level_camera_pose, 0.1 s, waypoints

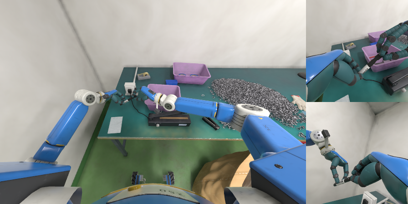R -112 451 436, -82 56 13, -41 -71 57, 4, tips 16 37 124, 22 54 125, 4 59 125. L -193 501 440, 57 82 0, 0 0 -100, 6, tips 16 -38 123, 20 -58 124, 4 -58 123. Base. Head 0 49. Camera 754, 0 75 66, 100 0 0
R472613359418556513459429557004t500500500i500500500m500500500 L452625360557582500500500400006t500500500i500500500m500500500 B500500500 E500500

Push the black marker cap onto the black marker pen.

R472613359418555516461427556000t499514495i499497499m501489495 L452625360557582500501500400000t504468483i500524487m501509496 B501500500 E501500
